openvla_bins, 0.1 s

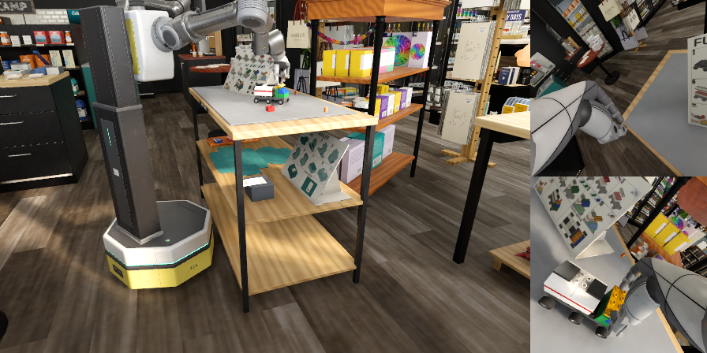R 72 -454 1663, 1 92 40, 40 -37 84, 28, tips 14 19 123, 17 80 123, 7 48 68, -11 47 60. L -428 -815 2040, 1 92 38, -11 38 -92, 0, tips 17 -40 134, 17 -61 135, 7 -47 80, -11 -43 71. Base. Camera 1167, -2 -92 -38

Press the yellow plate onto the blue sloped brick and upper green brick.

129 129 128 129 127 132 33 128 128 128 128 128 128 128 128 128 128 128 128 128 128 128 128 128 128 0 128 128 128 128 128 128 128 128 128 128 128 128 128 128 128
